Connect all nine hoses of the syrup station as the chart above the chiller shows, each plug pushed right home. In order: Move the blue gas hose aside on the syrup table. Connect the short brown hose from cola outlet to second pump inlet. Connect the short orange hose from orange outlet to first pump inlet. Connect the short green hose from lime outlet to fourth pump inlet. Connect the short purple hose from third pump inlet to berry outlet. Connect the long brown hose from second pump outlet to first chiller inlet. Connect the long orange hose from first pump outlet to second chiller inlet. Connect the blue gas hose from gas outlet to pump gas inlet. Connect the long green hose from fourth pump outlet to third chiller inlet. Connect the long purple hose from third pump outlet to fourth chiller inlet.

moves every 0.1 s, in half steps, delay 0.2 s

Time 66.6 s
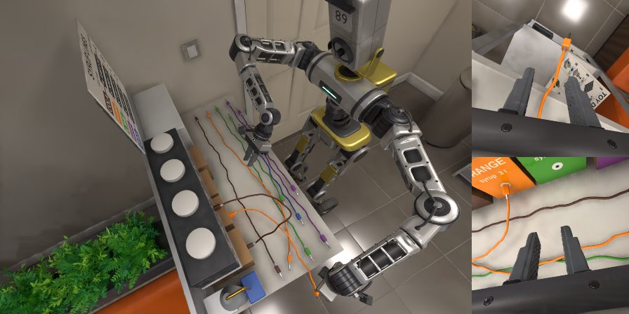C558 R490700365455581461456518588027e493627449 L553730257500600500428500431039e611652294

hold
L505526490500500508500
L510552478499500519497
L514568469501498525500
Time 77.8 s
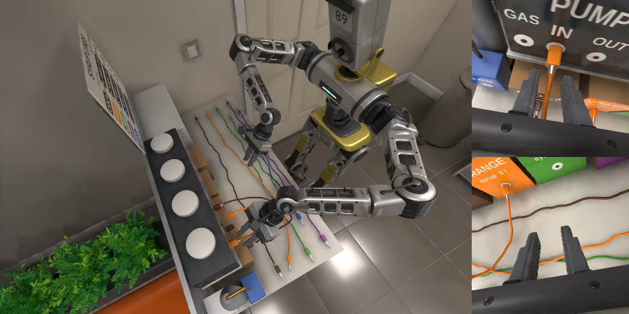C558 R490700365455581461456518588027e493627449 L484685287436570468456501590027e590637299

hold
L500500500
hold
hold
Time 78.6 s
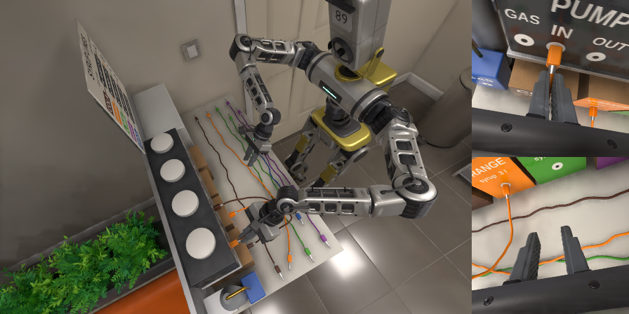C558 R490700365455581461456518588027e493627449 L484685287436571469456500590005e590637299

hold
L493502498
L488502495498500501500
L483502493499500502500
L481504491
L476504489499500504500
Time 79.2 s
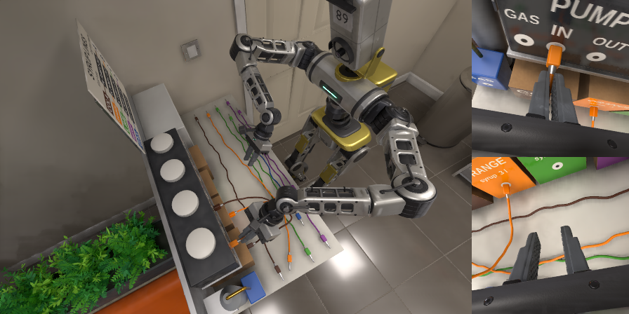C558 R490699365455580461456518588027e493627449 L484685287437571468456500590005e589637300

L471504488
hold
L473506487
L473506487497502505500
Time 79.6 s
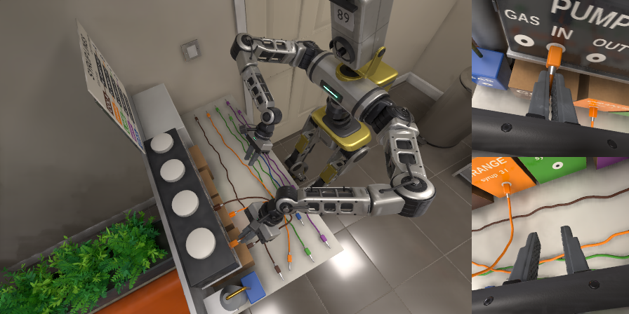C558 R491699366455580461456518588027e493627449 L483685287437571468455500589005e589637300

hold
L471506488
hold
L473506487
L483504493
L493502496
L493502498
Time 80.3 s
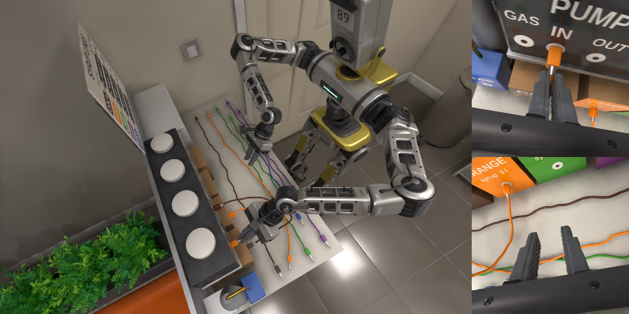C558 R490699366455580461456518588027e493627449 L483685287437571468456500590005e589637300

L493502498499500502522
L493502498
hold
hold
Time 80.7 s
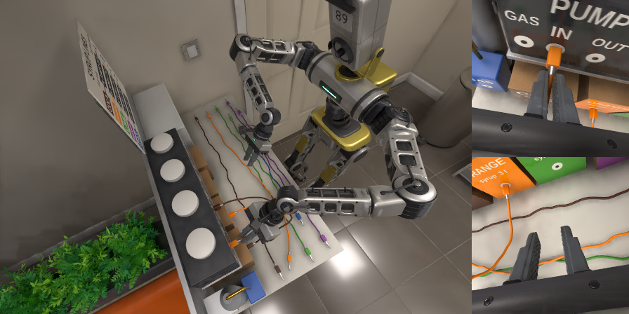C558 R490700365455581461456518588027e493627449 L483685286435569468456500590027e590637299

R502500499
hold
R500500500
hold
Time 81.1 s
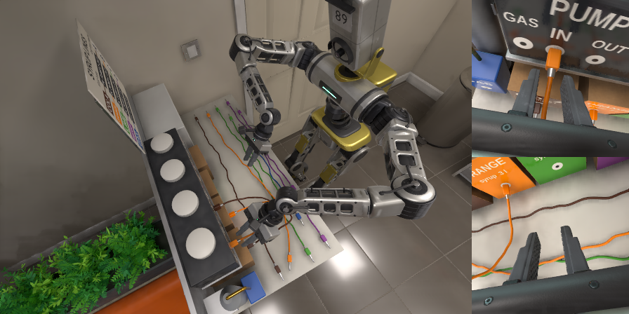C558 R490700365455581461456518588027e493627449 L483685286435569468456500590027e590637299

hold
R494506523502512499500 L518480511
R489514545502524499500 L538462522500498500500
R486520565504530499500 L556458533499492498500e543476496
R484524572504534499500 L561472542501484496500e537474499
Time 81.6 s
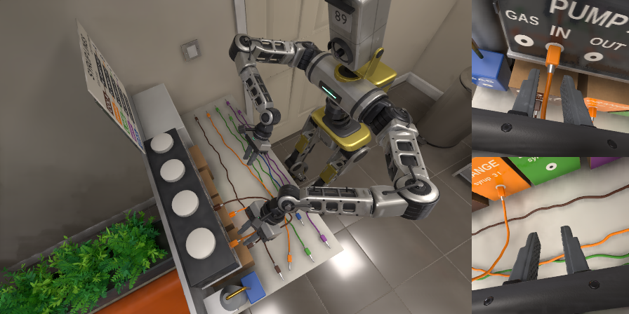C558 R489701370452581466464517592027e492627450 L487681288435569467455500589027e594636298

R481524577506538500500 L554500548503474495500
R481524577506538500500 L548526548504466493500
R481524577506538498500 L542536548504464493500
R483526576503538497500 L539538547502464493500
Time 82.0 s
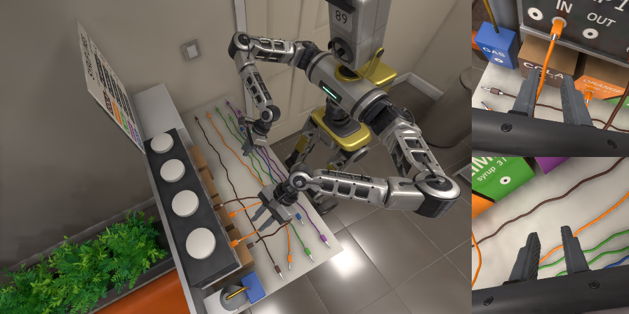C558 R485706386446582483490514599027e491628455 L499680298444572458440501580027e597632299

R483524576503538497500 L542538548504464493500
R483524576506538498500 L542538548504464493500e458490515
R483524574506538498500 L542538548505464494500e455490518
R483524574505538496500 L539538547505464494500
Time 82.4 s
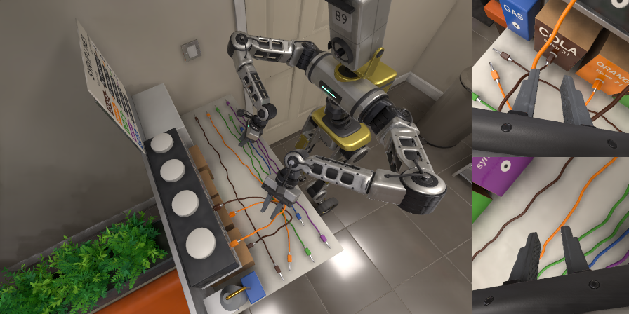C558 R481711403445583501518511598027e489630461 L508688309461575447421502561027e590631301

R483524576503538495500 L537540547507464494500
R483524576503538497500 L533540548507464496500
R483524576503538497500e495528545 L531540547507464496500
R483522574503538495500e497532551 L526542546507464496500
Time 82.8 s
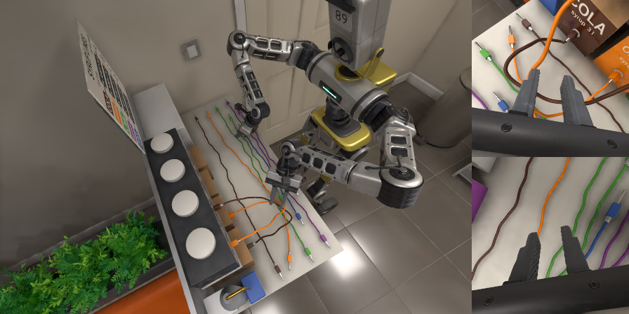C558 R477717419450585518546508589027e488634469 L516696319479578442408503538027e579632305

R483524574503538495500e498534555 L522546546505464496500
R483524576503538497500e500538556 L518548545505466496500
R483524576503538495500e505534557 L511550543508466498500
R483524574501536496500 L505552544508464498500
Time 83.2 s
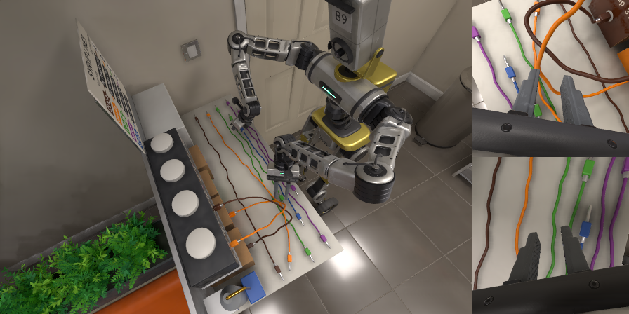C558 R474721434459586531567505574027e487639478 L521705328494581442401505516027e571635309

R484522572501536496500 L501556544508464498500
R485522567501534496500 L498558542508466500500e459538531
R488518556501528498500e512526538 L496556541506466500500
R492512542501520498500e510524533 L496550537506468500500
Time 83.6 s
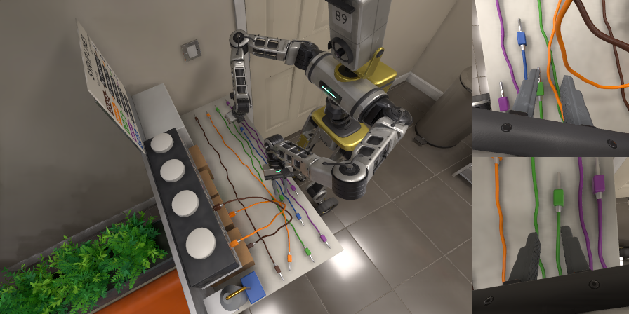C558 R471726450472587542585501553027e489645489 L522717337511584447401506489027e561643315

R494506523501510498500 L497542530506474500500
R498502507500504500500 L496532522504482501500
L498518513502490501500
hold
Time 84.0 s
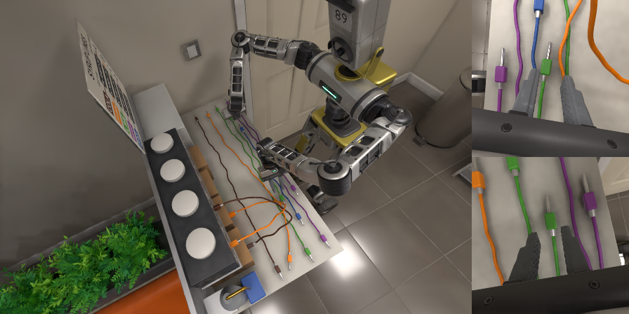C558 R469729457479587545591499542027e491649496 L521727345522586454406507468027e554651321

L500500500
hold
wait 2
R496514507500504500500 L505510494504500493495
R492528515500508500500 L511520486506498486500
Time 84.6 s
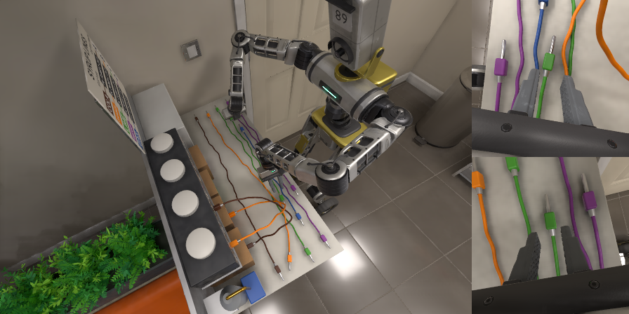C558 R469729457479587545591500542027e491649496 L521728346523586455406507465027e553653322

R489536520500508500500 L515532481
R491538519 L515540479
R495536518 L513540481
R495530512 L509532487
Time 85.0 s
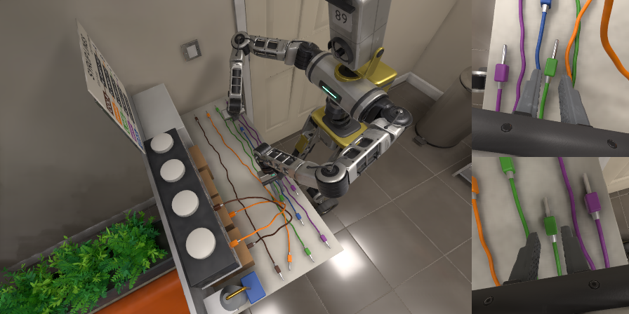C558 R467733460481587546592500538027e491651496 L522732343529586458407514465022e554655321

R496518507 L505518494
hold
Re499506502 L500500500
R502500499500500500473 L500500500500500500478
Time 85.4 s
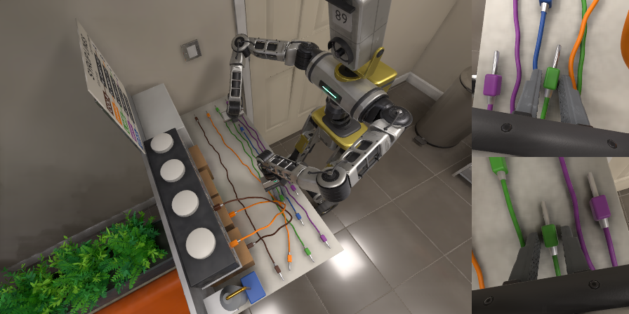C558 R466740463481587546593500538027e491654497 L525739340529586458407514465022e556659319

hold
hold
hold
hold
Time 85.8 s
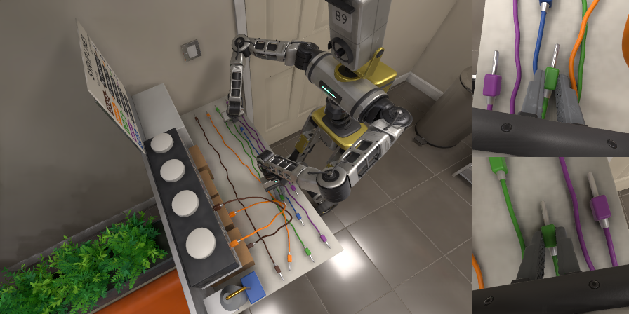C558 R467740462481587546593500538015e491654497 L525739340529586458407514465015e556659319

hold
R502468493 L493472504
R504436486 L486442510
R507414483 L483420513
R506408479500498500500 L481412514499502498500e494452508
R503406468501490502500 L475410514500506500500e490444516
